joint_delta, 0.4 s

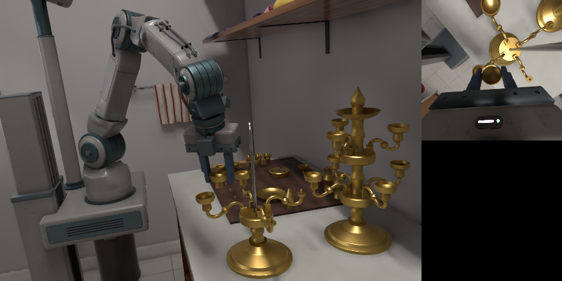R joints 34 25 -32 96 25 70 -133, 350 -391 226, 12 18 -98, 85 -53 0, 42. Torso joints 512. Base. Camera 209 -1083 479, 18 96 -23, 97 -21 -10

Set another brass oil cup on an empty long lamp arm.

R579652531247540601519490 B500500500
